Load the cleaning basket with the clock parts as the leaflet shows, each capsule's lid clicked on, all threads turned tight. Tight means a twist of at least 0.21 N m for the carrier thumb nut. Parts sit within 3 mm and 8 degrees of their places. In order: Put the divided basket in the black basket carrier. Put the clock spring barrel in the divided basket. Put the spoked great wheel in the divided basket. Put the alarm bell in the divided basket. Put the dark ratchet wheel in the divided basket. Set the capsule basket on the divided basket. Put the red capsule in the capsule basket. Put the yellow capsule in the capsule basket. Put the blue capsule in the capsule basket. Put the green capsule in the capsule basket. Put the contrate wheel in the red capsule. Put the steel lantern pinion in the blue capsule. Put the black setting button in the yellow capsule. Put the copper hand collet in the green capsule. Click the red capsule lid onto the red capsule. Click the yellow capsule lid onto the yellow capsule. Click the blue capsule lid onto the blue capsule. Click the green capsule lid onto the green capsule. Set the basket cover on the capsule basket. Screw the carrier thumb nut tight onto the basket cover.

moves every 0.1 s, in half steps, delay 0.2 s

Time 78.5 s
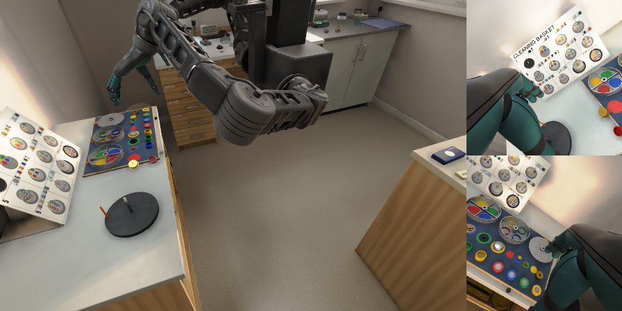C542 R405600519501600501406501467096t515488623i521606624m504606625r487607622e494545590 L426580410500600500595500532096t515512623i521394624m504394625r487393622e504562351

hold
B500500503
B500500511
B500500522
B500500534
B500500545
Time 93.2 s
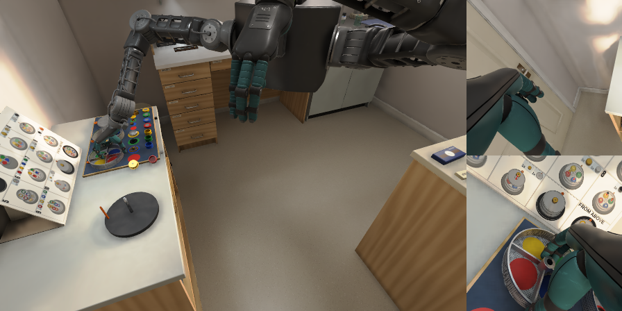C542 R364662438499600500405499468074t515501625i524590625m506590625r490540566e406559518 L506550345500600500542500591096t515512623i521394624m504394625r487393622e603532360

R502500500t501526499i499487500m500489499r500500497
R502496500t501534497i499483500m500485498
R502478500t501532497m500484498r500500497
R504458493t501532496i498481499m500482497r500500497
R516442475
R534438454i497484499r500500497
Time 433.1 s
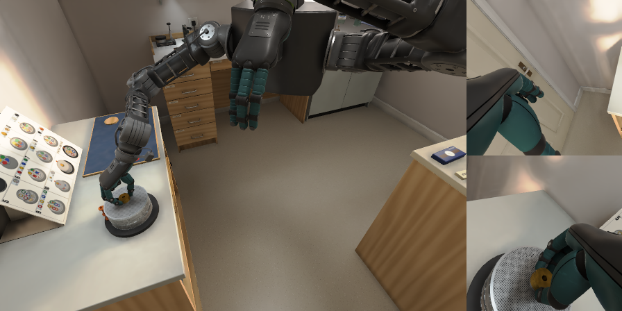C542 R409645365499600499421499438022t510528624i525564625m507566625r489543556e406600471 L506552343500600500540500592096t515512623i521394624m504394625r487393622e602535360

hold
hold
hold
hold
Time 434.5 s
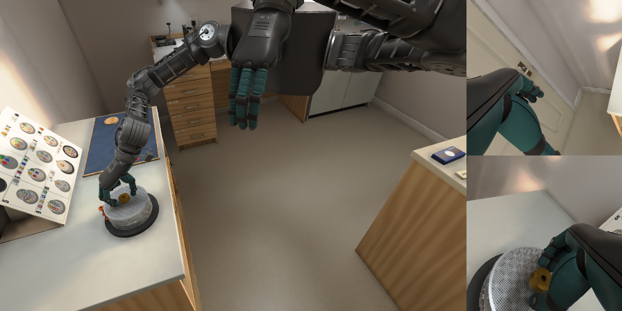C542 R408645365499600499422499437043t515517624i524576625m506575626r490541561e406600471 L506552343500600500540500592096t515512623i521394624m504394625r487393622e602535360

R500448510t500501500
R500428527r500500501
R501424551
R502432574
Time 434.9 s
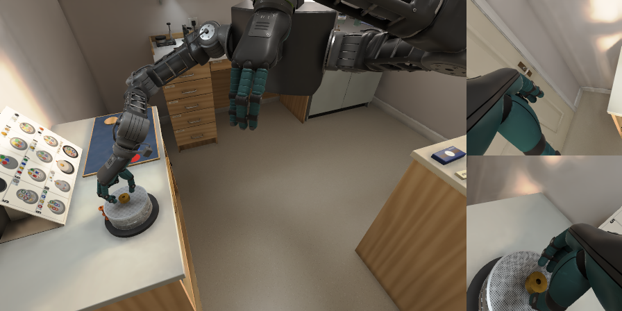C542 R409640366499600499422499437040t515519624i524575625m506574626r490540565e405598471 L506552343500600500540500592096t515512623i521394624m504394625r487393622e602535360

R503444586
R503452586e481442579
R502460574e486442569
R502470557
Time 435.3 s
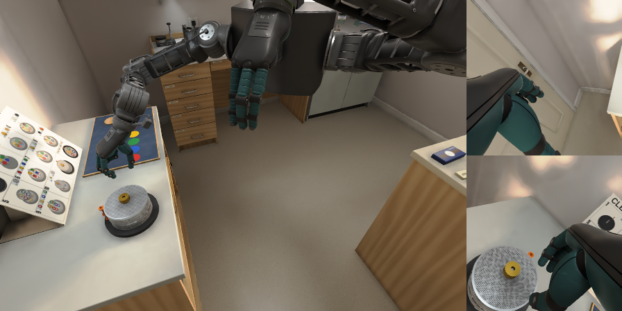C542 R409625380499600498422498437040t515519624i524575625m506574626r490540566e401590483 L506552343500600500540500592096t515512623i521394624m504394625r487393622e602535360

R501482537
R500490515
R500498502
hold
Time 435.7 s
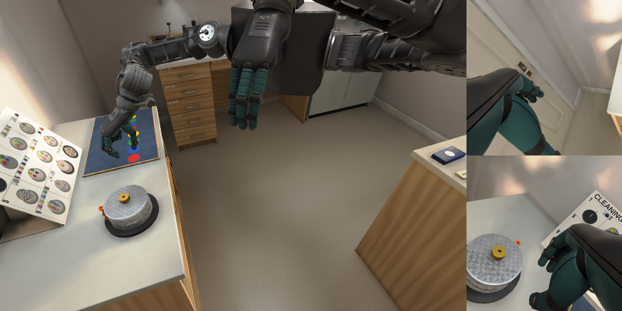C542 R409618392499600498422498437040t515519624i524575625m506574626r490540566e399580495 L506552343500600500540500592096t515512623i521394624m504394625r487393622e602535360

hold
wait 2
R498500499
hold
hold
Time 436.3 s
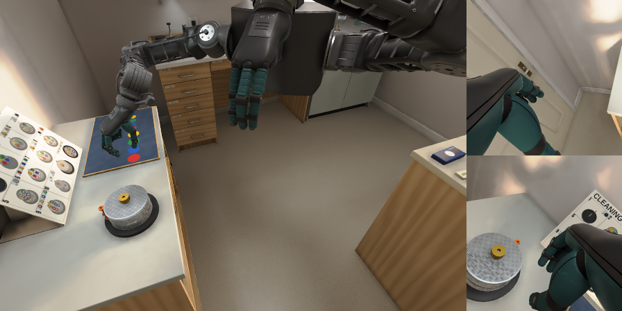C542 R409618393499600499422499437040t515519624i524575625m506574626r490540566e399580495 L506552343500600500540500592096t515512623i521394624m504394625r487393622e602535360

hold
hold
hold
hold
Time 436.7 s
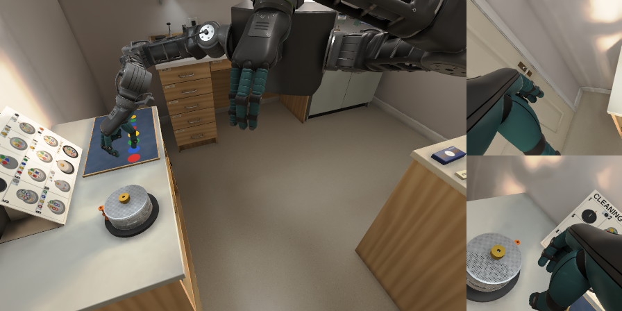C542 R409618392499600499422499437040t515519624i524575625m506574626r490540566e399580495 L506552343500600500540500592096t515512623i521394624m504394625r487393622e602535360

hold
hold
hold
hold
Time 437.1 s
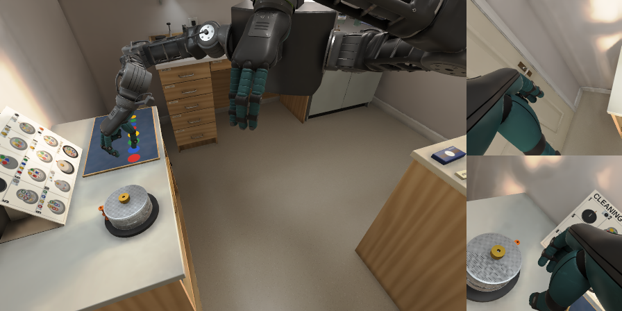C542 R409618392499600499422499437040t515519624i524575625m506574626r490540566e399580495 L506552343500600500540500592096t515512623i521394624m504394625r487393622e602535360

done
